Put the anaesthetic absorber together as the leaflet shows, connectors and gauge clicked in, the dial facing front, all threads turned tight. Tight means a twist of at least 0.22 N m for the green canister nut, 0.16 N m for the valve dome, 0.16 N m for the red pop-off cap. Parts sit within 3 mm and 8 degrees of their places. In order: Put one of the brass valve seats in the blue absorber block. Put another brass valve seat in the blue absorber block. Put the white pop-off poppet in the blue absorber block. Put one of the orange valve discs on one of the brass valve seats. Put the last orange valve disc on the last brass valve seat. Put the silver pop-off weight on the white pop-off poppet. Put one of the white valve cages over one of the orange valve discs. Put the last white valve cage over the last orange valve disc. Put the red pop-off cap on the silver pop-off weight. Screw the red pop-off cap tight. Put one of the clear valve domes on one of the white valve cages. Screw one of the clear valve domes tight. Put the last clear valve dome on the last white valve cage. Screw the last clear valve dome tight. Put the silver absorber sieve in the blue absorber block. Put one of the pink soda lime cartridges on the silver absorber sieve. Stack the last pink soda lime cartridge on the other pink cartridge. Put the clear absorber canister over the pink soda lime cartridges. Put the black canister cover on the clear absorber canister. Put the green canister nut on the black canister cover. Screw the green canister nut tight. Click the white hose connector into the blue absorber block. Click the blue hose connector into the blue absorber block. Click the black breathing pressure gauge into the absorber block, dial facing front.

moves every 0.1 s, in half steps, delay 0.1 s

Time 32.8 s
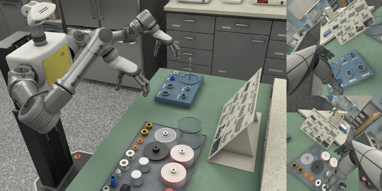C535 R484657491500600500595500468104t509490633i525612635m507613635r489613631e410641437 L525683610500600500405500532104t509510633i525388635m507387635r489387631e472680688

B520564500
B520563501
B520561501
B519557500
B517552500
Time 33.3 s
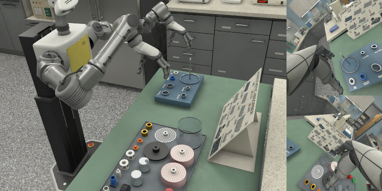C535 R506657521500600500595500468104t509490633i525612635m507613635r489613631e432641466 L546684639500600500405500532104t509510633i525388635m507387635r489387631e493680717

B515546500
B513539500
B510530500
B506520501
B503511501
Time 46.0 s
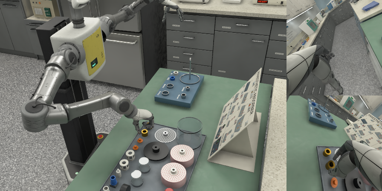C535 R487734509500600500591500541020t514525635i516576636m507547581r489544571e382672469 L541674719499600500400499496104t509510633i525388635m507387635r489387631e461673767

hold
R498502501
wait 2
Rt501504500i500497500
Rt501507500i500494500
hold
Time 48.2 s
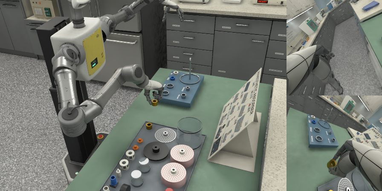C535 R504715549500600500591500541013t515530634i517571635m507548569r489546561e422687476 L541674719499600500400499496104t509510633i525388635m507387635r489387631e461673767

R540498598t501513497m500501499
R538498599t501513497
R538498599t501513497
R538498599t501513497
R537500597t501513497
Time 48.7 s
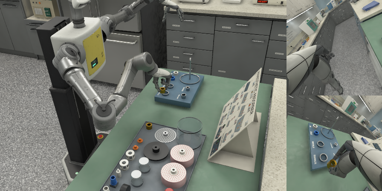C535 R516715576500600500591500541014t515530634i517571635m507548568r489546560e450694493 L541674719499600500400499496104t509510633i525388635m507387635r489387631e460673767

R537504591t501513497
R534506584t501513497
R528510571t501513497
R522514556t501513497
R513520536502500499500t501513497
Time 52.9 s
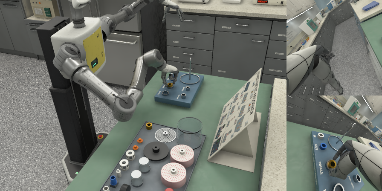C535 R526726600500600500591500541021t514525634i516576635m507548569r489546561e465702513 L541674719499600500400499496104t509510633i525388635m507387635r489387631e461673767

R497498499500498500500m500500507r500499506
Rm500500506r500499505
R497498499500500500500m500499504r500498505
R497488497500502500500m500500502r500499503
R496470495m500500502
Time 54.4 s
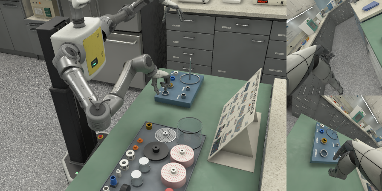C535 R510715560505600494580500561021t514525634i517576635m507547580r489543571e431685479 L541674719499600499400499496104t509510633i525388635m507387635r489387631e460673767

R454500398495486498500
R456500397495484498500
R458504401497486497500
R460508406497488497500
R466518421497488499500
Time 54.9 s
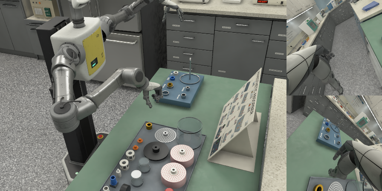C535 R498715533509599491570499571021t514525634i517576635m507547580r489543571e402671468 L541674719499600499400499496104t509510633i525388635m507387635r489387631e460673767

R474530439497490499500
R483536460497492499500
R491536478497494499500
R495526493
hold
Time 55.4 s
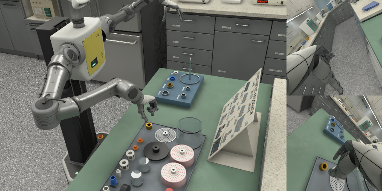C535 R494724521512599490564500576021t514525634i517576635m507547580r489543571e394669468 L541674719499600500400499496104t509510633i525388635m507387635r489387631e460673767

R496502502
hold
hold
hold
R496516502
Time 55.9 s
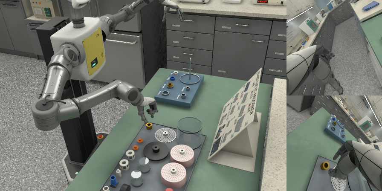C535 R493724521511599490564500576021t514525634i517576635m507547580r489543571e394669468 L541674719499600500400499496104t509510633i525388635m507387635r489387631e460673767

R495534504502498499500
R495538504
R494532502
R496526502
R498520501
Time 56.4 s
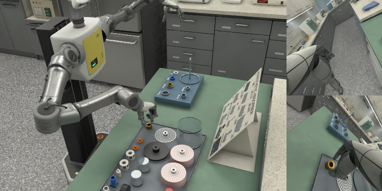C535 R493733522512599491564499577021t514525634i517576635m507547580r489543571e394675469 L541674719499600500400499496104t509510633i525388635m507387635r489387631e460673767

R498512501
R497502499
hold
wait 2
Rt501503500i500496500
hold
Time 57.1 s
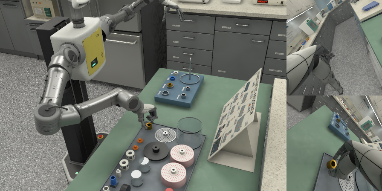C535 R493735522512599491564500577021t514525634i517576635m507547580r489543571e393676469 L541674719499600500400499496104t509510633i525388635m507387635r489387631e460673767

hold
Rt501503501i500496500
Ri500496500
Rt500499500i499500500
Rt500503499i500496499m499500499
Rt500509498i501491498m500500497r500500497
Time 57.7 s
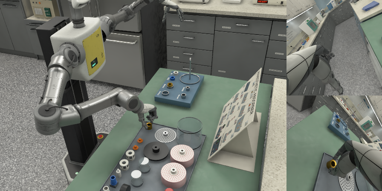C535 R493735522512599491564500577016t515528634i516572636m507547580r489543571e393676469 L541674719499600500400499496104t509510633i525388635m507387635r489387631e460673767

Rt501512497i502488497
R498494501t501511497m500500497r500500497
R499472503t501513497i502487497m500500497r500500497
R501446508t501512497m500500497r500500497
R507432527t501512497m500500497r500500497
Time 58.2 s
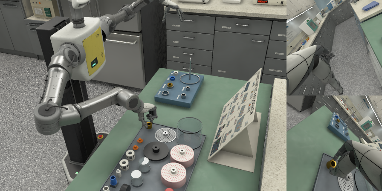C535 R493731522512599491564499577014t515529634i517570635m507547575r489543567e394673468 L541674719499600500400499496104t509510633i525388635m507387635r489387631e460673767

R517428549t501513497m500500497r500501497
R527440569t501513497m500500497r500501497
R533458582t501513497m500500497r500501497
R535474587t501513497m500500497
R534484590t501513497m500500497r500501498
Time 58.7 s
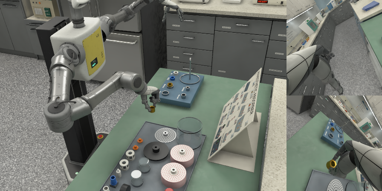C535 R500716539512599491564500577014t515529634i517570636m507547571r489545562e413677471 L541674719499600500400499496104t509510633i525388635m507387635r489387631e461673767

R535490592t501512497m500501498
R535496592
R534500590
R533502588
R531504582
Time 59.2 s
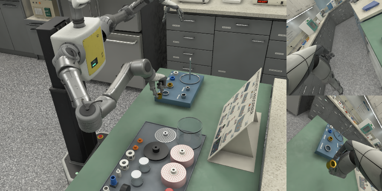C535 R510715564511599491564500577014t515529634i517570636m507548568r489545560e439687483 L541674719499600500400499496104t509510633i525388635m507387635r489387631e460673767

R527506573
R521510560
R517514549
R511520530
R503520512
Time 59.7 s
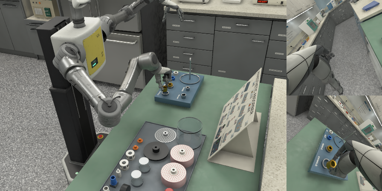C535 R518719582511599490564500577014t515529634i517570636m507548568r489545560e452693494 L541674719499600500400499496104t509510633i525388635m507387635r489387631e460673767

R497514503502500499500
hold
R497498499
hold
hold
R499502498
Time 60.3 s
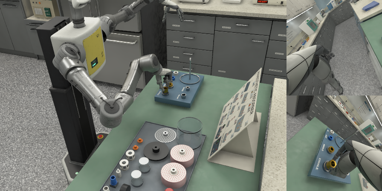C535 R518721583512599491564499577014t515529634i517570636m507548568r489545560e452694495 L541674719499600500400499496104t509510633i525388635m507387635r489387631e460673767

R499506498
R497508499
R497508499
R497508499
R497508499
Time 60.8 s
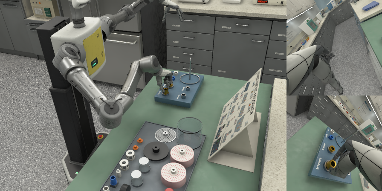C535 R518724583512599491564499577014t515529634i517570636m507548568r489545560e451696495 L541674719499600500400499496104t509510633i525388635m507387635r489387631e460673767

R497510499
R497508499
R497504499
hold
hold
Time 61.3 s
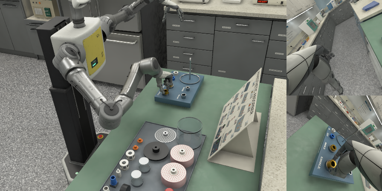C535 R518726583512599491564499577014t515529634i517570636m507548568r489545560e451697495 L541674719499600500400499496104t509510633i525388635m507387635r489387631e460673767

Rt502510498i501491497r500501500
R497498499t500503499i500497499
Rt500499500i500501500r500499500
Rr500499500
Rt500499500i500501500
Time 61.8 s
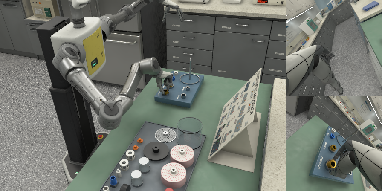C535 R518726583512599491564499577017t515527634i517572636m507548568r489545560e450697495 L541674719499600500400499496104t509510633i525388635m507387635r489387631e460673767

Ri500501500
Rt499497500i500503500
hold
Ri500503500m500500501r500500501
Rt500499500i500502500m500499506r500499505
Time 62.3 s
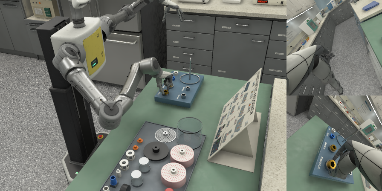C535 R518726583512599491564499577021t514524634i517575636m507548568r489545561e451697495 L541674719499600500400499496104t509510633i525388635m507387635r489387631e460673767

Rt500501500m500498508r500498507
R497500499500498500500m500499508r500498507
Rm499500506r500500506
R497498499m500500502r500500504
R497494499500502500500m500500502
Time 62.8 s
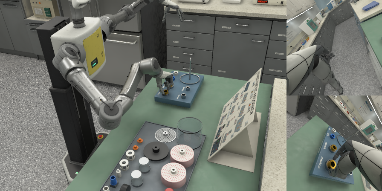C535 R518726583512599491563499578020t514525634i517576636m507547579r489543570e451697495 L541674719499600500400499496104t509510633i525388635m507387635r489387631e460673767

R497478497
R494460492
R484452468
R473454442500496500500
R463472418500488500500
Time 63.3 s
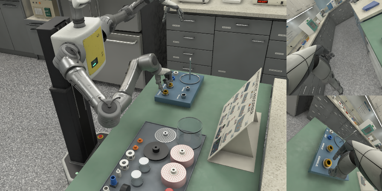C535 R515717576512599491563499578020t514525634i517576636m507546579r489543571e447690489 L541674719499600499400499496104t509510633i525388635m507387635r489387631e460673767

R458490401500482500500
R455498395500480500500
R455500395500480500500
R456500397501480502500
R456500397501480502500
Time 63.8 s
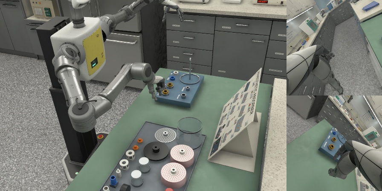C535 R504715549514599494548499588020t514525634i517576636m507546579r489543571e421678473 L541674719500600499400499496104t509510633i525388635m507387635r489387631e460673767

R455500395499478503500
R455500395498478501500
R456500397500480500500
R456500397501480502500
R455500395499480503500
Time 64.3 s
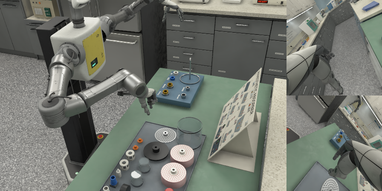C535 R492715521515599497529499596020t514525634i517576636m507546579r489543571e398665468 L541674719500600499400499496104t509510633i525388635m507387635r489387631e460673767

R455500395499480503500
R455500395499478503500
R455500395498478501500
R455500395498480501500
R455500395499480503500e487488501
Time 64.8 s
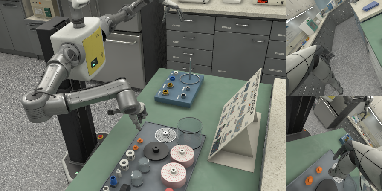C535 R480715493516599499510499599020t514525634i517576636m507546579r489543571e387658468 L541674719500600500400499496104t509510633i525388635m507387635r489387631e460673767

R455500395499480503500e497492499
R456500397499480503500e502500499
R454502398498478501500e504506500
R454502398496478502500e511512500
R458500403497480503500e522514499
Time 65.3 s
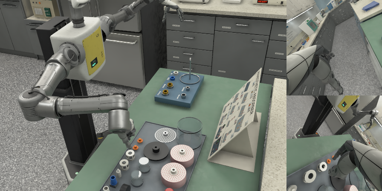C535 R468716465516599503490499600020t514525634i517576636m507546579r489543571e386658468 L541674719499600500400499496104t509510633i525388635m507387635r489387631e461673767

R461500410499482503500
R466510425498486501500
R473518442496492502500
R482526464
R491530484
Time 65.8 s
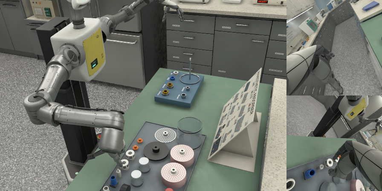C535 R461719447515599504480499598020t514525634i517576636m507546579r489543571e391662467 L541674718500600500400500496104t509510633i525388635m507387635r489387631e461673767

R496520495
hold
hold
R496498502
Rt500501500i499497500
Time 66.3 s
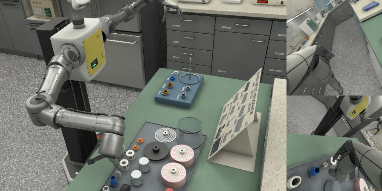C535 R460722446515599503480500598020t514525634i517576636m507546579r489543571e391663467 L541674719500600500400499496104t509510633i525388635m507387635r489387631e461673767

R498500501500498500500t501504500i500494500
R498502501500496500500
R493516503500498500500t501504500
R489532505500502500500t500501500i500496499
R489538505t500506499i500492498m500501499r500500499
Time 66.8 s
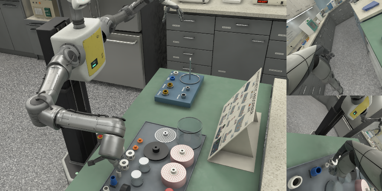C535 R459725447514599503479500598013t515530634i517570636m507546579r489543571e390664468 L541674719499600500400499496104t509510633i525388635m507387635r489387631e461673767

R493536503t500501500i499500500m500501501r500500501
R496530502t500502500i500499500m500500501r500501500
R498522501t500499501i500504501r500500501
R498510501i500502500
Rt500499500
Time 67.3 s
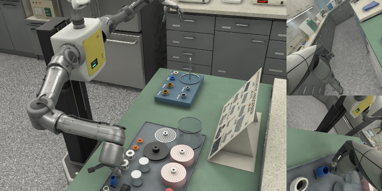C535 R459733447514599503479500598010t515532634i517569635m507547580r489543572e390668468 L541674718499600500400499496104t509510633i525388635m507387635r489387631e461673767

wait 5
R499498503
hold
hold
hold
Rt501503500i500498500
Rt501505500i500496500
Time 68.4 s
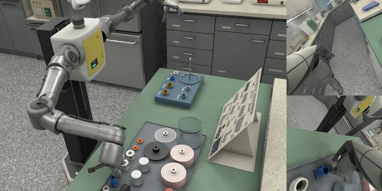C535 R459733447515599503479500598011t515531634i517569635m507547580r489543572e390668468 L541674719500600500400499496104t509510633i525388635m507387635r489387631e461673767

hold
Rt500504500i500496500
Rt500501499i500498499
Rt500505498i501494498m500500498r500500498
Rt501510497i502490497m500500496r500500497
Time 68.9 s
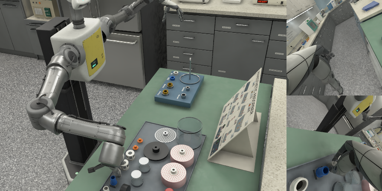C535 R459733447515599503479500598006t516534634i517566635m507547580r489543571e390668468 L541674719499600500400499496104t509510633i525388635m507387635r489387631e461673767

Rt501511497r500500497
R500480504t500510497m500500496r500500497
R503450507t501510497i501490497m500500497r500500497
R511428521t501510497m500500497r500500497e497464499
R525420544t500510498m500500497r500500497e499462498
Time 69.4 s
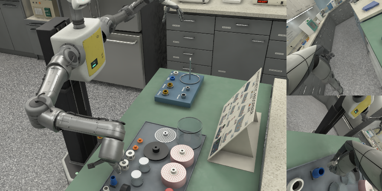C535 R460724449515599503479500598005t516535634i517566635m507547574r489543566e389663468 L541674718499600500400499496104t509510633i525388635m507387635r489387631e461673767

R540430563t500510498m500500497r500501497e510474498
R551448578t501510497m500500497r500501497
R557466587t501510497m500500497r500501497
R558478590t501510497m500500497
R559486592t501510497m500501498r500501498
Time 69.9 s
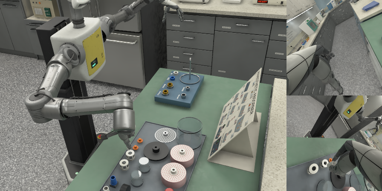C535 R474711470514599502479501598005t516535634i517566635m507547570r489545562e394660467 L541674719499600500400499496104t509510633i525388635m507387635r489387631e461673767

R560494594t501510497
R558498595t501510497m499501499r500502499e549520503
R560498594t501510497
R560498594t501510497
R560500594t501510497
